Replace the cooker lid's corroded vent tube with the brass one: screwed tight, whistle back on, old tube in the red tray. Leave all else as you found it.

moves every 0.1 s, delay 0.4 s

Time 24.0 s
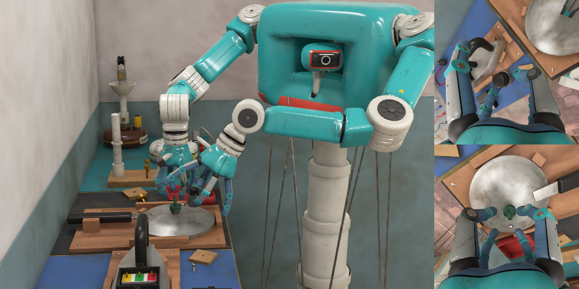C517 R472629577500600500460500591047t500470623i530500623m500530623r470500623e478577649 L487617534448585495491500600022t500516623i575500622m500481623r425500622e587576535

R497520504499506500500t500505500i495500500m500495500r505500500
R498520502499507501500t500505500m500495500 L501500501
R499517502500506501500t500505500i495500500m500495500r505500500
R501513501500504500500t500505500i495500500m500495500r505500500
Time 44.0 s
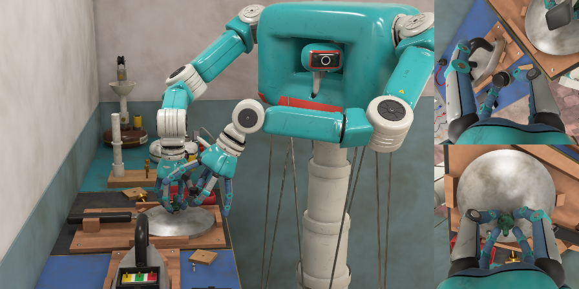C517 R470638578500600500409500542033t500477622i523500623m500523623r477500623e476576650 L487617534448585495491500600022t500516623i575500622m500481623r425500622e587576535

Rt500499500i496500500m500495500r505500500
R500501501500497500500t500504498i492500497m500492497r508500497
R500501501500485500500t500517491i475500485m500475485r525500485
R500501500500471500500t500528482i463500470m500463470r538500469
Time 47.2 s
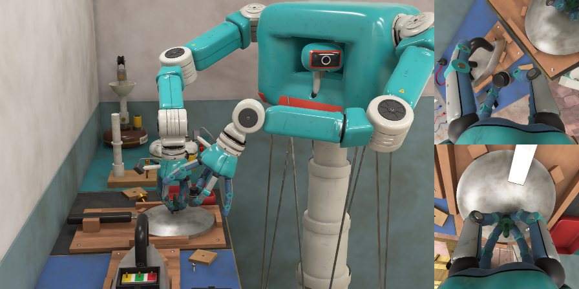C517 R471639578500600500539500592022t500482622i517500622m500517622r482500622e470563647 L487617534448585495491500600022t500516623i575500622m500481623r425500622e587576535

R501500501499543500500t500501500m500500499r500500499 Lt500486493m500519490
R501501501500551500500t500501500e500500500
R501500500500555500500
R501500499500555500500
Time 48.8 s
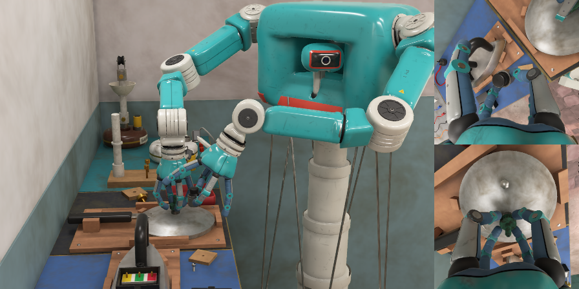C517 R471638578500600500530500404028t500480622i521500622m500521622r479500622e472568648 L487617534448585495491500600022t500516623i575500622m500481623r425500622e587576535

R501501501499555500500m500501500
R501500500500556500500
R501500500500556500500e503504499
R501501500500556500500
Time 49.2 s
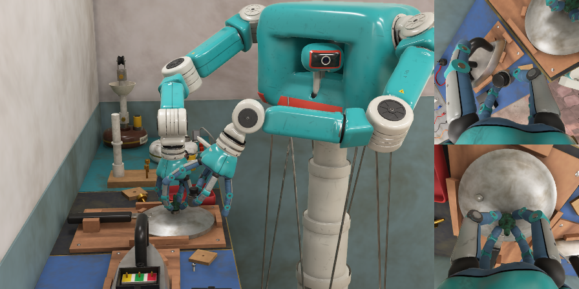C517 R470638578500600500449500414027t500480622i521500622m500519622r479500622e473570649 L487617534448585495491500600022t500516623i575500622m500481623r425500622e587576535

R501501501500555501500
R501501501500554501500t500497501i497500501m500498501r502500501
R501500500500547500500r503500501
R501501501500537500500i496500501m500497501
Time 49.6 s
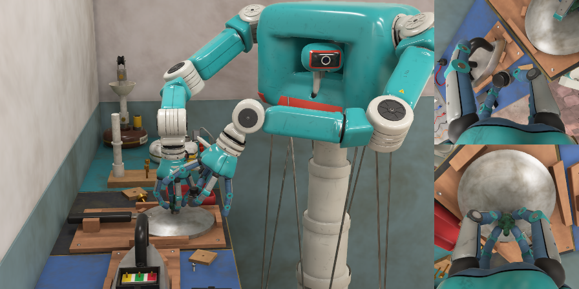C517 R471638578500600500402500480028t500479622i521500622m500520622r479500622e474573650 L487617534448585495491500600022t500516623i575500622m500481623r425500622e587576535

R500501501500521500500i495500500m500496501r505500500
Rt500506498i490500495m500491496r509500496
Rt500519491i473500483m500475484r527500484
Rt500528482i462500467m500463468r539500468
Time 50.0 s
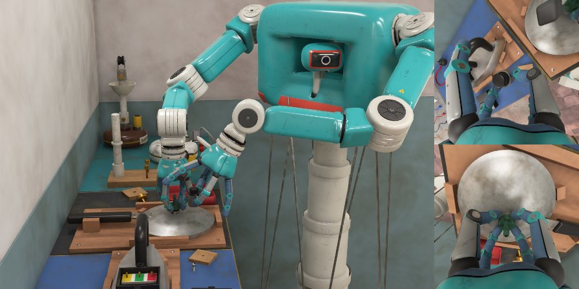C517 R471638578500600500414500552029t500477623i520500623m500519623r480500623e477576650 L487617534448585495491500600022t500516623i575500622m500481623r425500622e587576535

Rt500529480i460500463m500462465r541500463
Ri461500465m500463467r540500464
R501498500i463500467m500464468
hold
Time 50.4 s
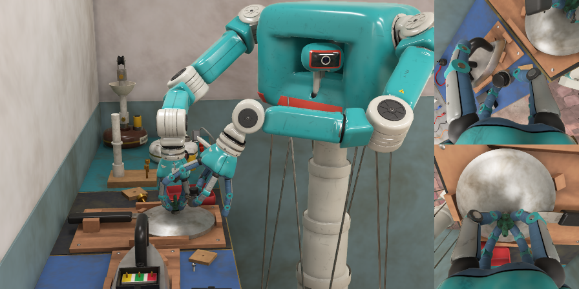C517 R470638578500600500421500561022t500480622i517500622m500515622r482500623e477577650 L487617534448585495491500600022t500516623i575500622m500481623r425500622e587576535

R501498500
hold
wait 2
R501499500500486501500e496494500
R501500500500471501500
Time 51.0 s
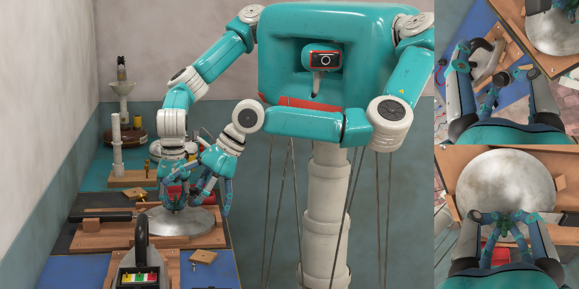C517 R471638578501600500421501561021t500480621i515500622m500514621r482500622e477577650 L487617534448585495491500600022t500516623i575500622m500481623r425500622e587576535

R500499499500458500500
R500500499500450500500
R501499499499447500500i463500468m499465469
R502499500500446500500
R502499499500446500500e496490497
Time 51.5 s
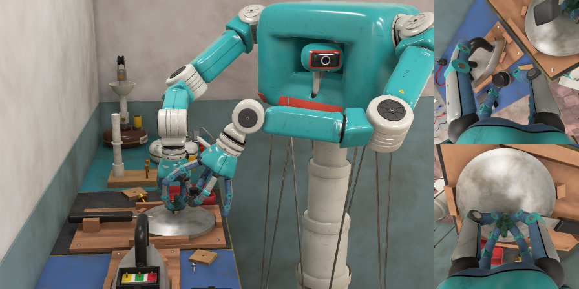C517 R471638578500600500410500543021t500480621i515500622m500514621r482500622e476576650 L487617534448585495491500600022t500516623i575500622m500481623r425500622e587576535

R502500499500446500500
R501499500500445500500
R502499500500445499500
R502499501500446500500
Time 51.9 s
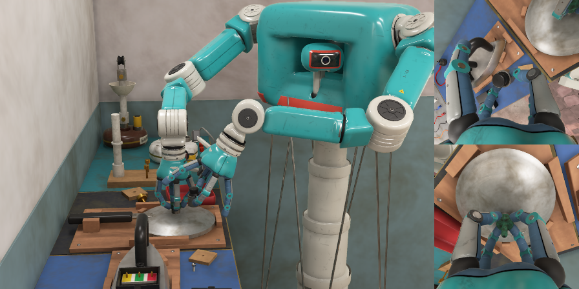C517 R471638578500600500405500468021t500480621i515500622m500514621r482500622e475573649 L487617534448585495491500600022t500516623i575500622m500481623r425500622e587576535

R502499501499446500500
R502500501500446500500m499465469r540500463e496492499
R502500501500446500500m499465470
R502499501500446500500
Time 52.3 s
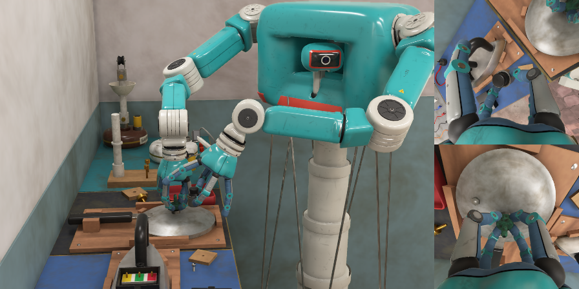C517 R471638577500600500459500409021t500480621i515500622m500514621r482500622e474570648 L487617534448585495491500600022t500516623i575500622m500481623r425500622e587576535

R501499502500446499500t500528480m499465470
R501499502500446499500m499465470
R501500502500446500500m499465470
R501500502500445500500m499465470
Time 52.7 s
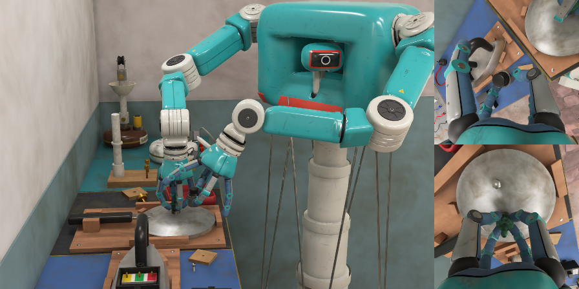C517 R472638577499600500538500407021t500480621i515500622m500514621r482500622e473567648 L487617534448585495491500600022t500516623i575500622m500481623r425500622e587576535

R500499502500445500500m498465470e496490499
R500499502500446500500m498465470
R500499502500446500500m498465470
R500499502500446500500m498465470
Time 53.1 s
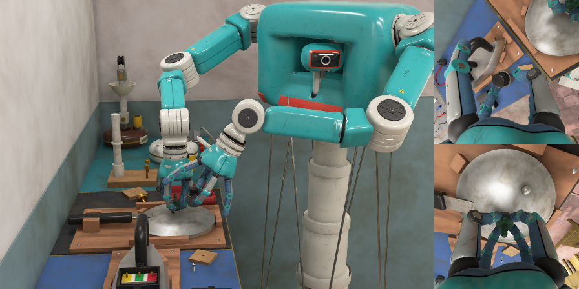C517 R472638578500600500593500463021t500480621i515500622m500514621r482500622e471566648 L487617534448585495491500600022t500516623i575500622m500481623r425500622e587576535

R499498501500447501500m498465470
R499499501500454501500m498465470
R500500501501464500500i463500469m498465470
R500497501501479500500m498465470
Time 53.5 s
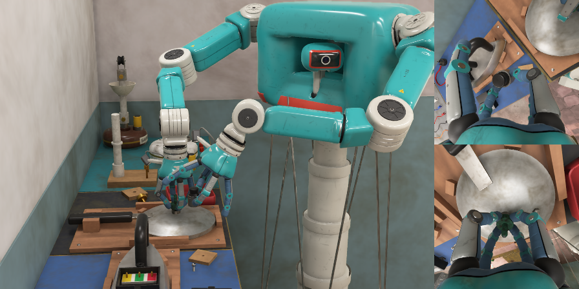C517 R472638579500600500590500543021t500480621i515500622m500514621r482500622e470563648 L487617534448585495491500600022t500516623i575500622m500481623r425500622e587576535

R501494501m498465470
R501491501m498465471
R501489500m498465471
R500493500m498465471
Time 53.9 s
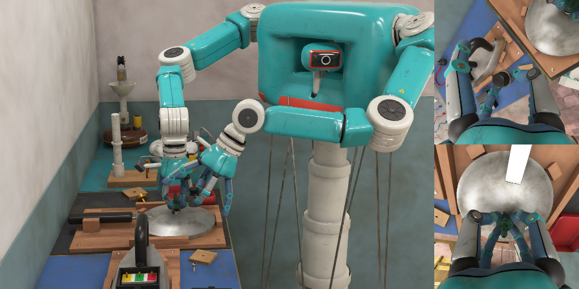C517 R471638579500600500543500590021t500480621i515500622m500514621r482500622e470562648 L487617534448585495491500600022t500516623i575500622m500481623r425500622e587576535

Rm498465471
R501500501m498465471
Rm498465471
R501499502m498465471
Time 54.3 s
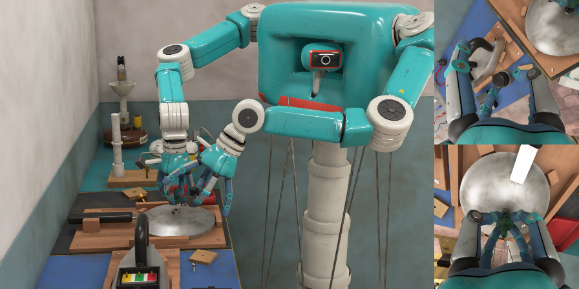C517 R471634579500600500537500593021t500480621i515500622m500514621r482500622e469560648 L487617534448585495491500600022t500516623i575500622m500481623r425500622e587576535

R501494508499500500500m498465471
R502490516499500501500m498465471
R503490529496500505500m497465471e477488529
R505492541493500508500m497465471
R507495549492500510500t499528479m497465471
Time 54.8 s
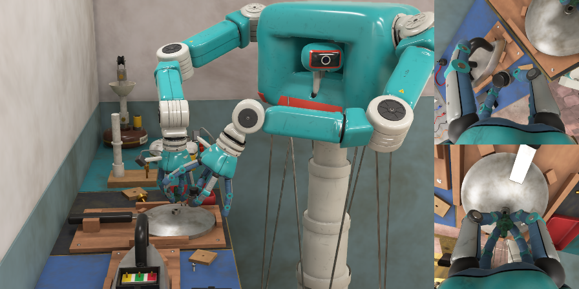C517 R472633579500600500538500593021t500480621i515500622m500514621r482500622e468560648 L487617534448585495491500600022t500516623i575500622m500481623r425500622e587576535

R508500553492500511500m497465471r541500462
R508504554491500511500m497465471
R508506553491499511500m497465471r540500463
R508515547491499511500i464500470m497465471
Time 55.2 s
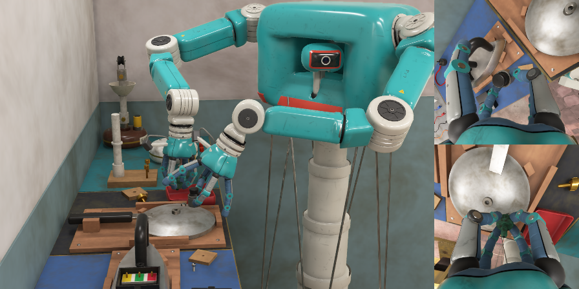C517 R472629593491599493537510592021t500480621i515500622m500514621r482500622e459556661 L487617534448585495491500600022t500516623i575500622m500481623r425500622e587576535

R507524538492500510500m497465471
R504526522495500506500m497465471r541500462
R502521509m497465471
R501513502500500501500m497465471 Lt500487494m500520489
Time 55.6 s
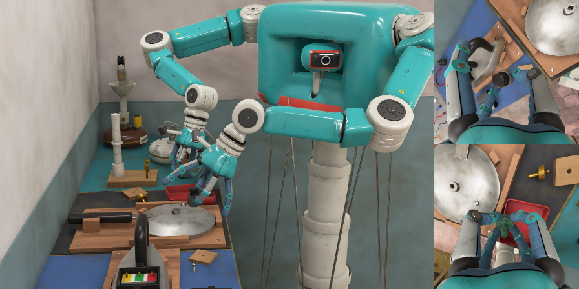C517 R475630616474594479534529590021t500481621i515500622m500514621r482500622e453555681 L487617534448585495491500600022t500516623i575500622m500481623r425500622e587576535

Rm497465471r540500463
Rm497465471
Rm497465471
Rm497465471r541500462
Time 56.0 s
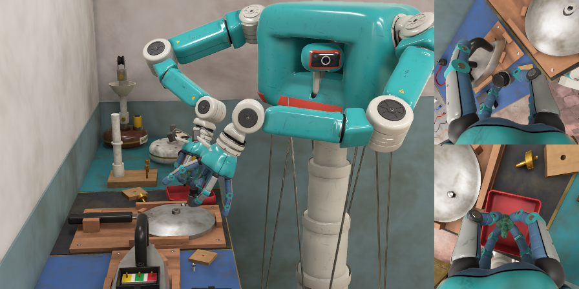C517 R476640624467591474531537588021t500481621i515500622m500515621r482500622e454562690 L487617534448585495491500600022t500516623i575500622m500481623r425500622e587576535

Rm497465471
Rm497465471
R500501500t499528480m497465472
Rt499528480m497465472
Rt499528480i464500471m497465472
Rt499528480m497465472
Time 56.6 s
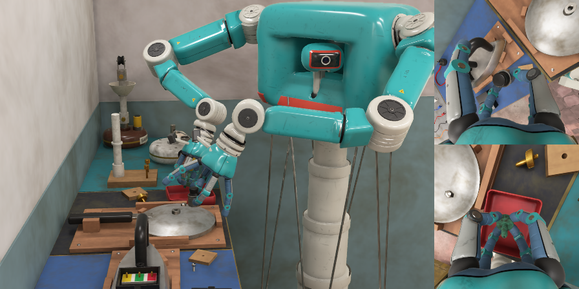C517 R476640624467591474531537588021t500481621i515500622m500515621r482500622e454563690 L487617534448585495491500600022t500516624i575500622m500481622r425500622e587576535

Rt499528480m497465472
R501503501t499528480m497465471
R501508501t499528480m497465471
R501513501t499528480m497465472
R500518501t499528480m497465472
R500519501t500517491i477500487m498478487r527500483
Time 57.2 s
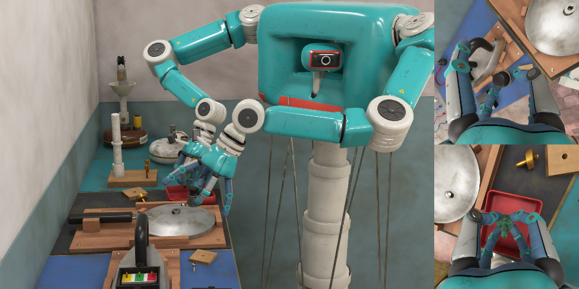C517 R476641623467591474531537588021t500481621i515500622m500515621r482500622e454563690 L487617534448585495491500600022t500516624i575500622m500481622r425500622e587576535

R501515501t500502499i497500499m500497499r503500499
R501509500t500499500i501500500m500501500r499500500
Rt500498500i502500500m500502500r498500500
R501501501t500497499i503500499m500503499r497500499
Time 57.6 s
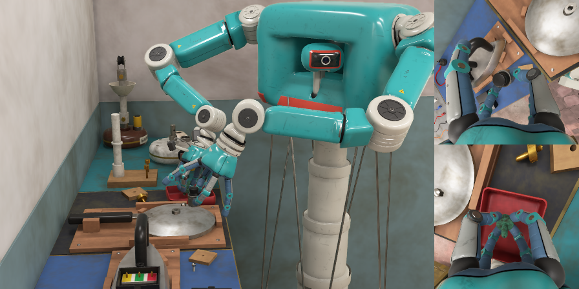C517 R476647624467591474531537588021t500481621i516500622m500515621r482500622e455566690 L487617534448585495491500600022t500516624i575500622m500481622r425500622e587576535

Rt500498500
Rt500498500
Rt500501500m500502500r499500500 Lt500486492m500519490
Rt500503499
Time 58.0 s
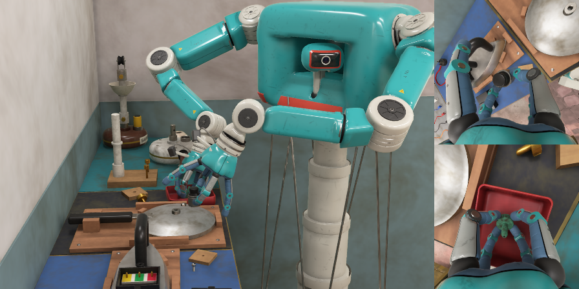C517 R476650623467591474531537588026t500478621i518500623m500517622r479500623e456568689 L487617534448585495491500600022t500516624i575500622m500481622r425500622e587576535

R500499501t500503499
R501491501t500502500
R502481501501499500500t500500501i503500501m500503501r497500501
R501472501505498501500
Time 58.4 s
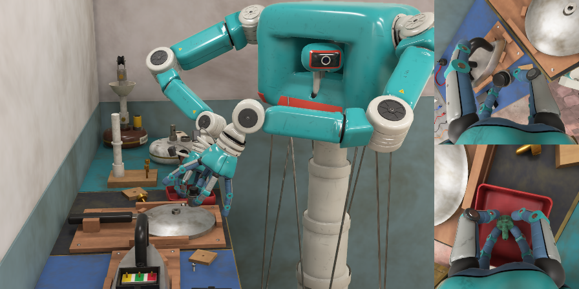C517 R476650624467591474531537588029t500476621i520500622m500519621r478500622e456568689 L487617534448585495491500600022t500516623i575500622m500481622r425500622e587576535

R498468500509498501500t500495502i507500501m500507501r495500501
R488473498514496501500t500494502i506500501m500507501r496500500
R477480497517495502500
R470488495518495501500t500497501i503500500r498500500
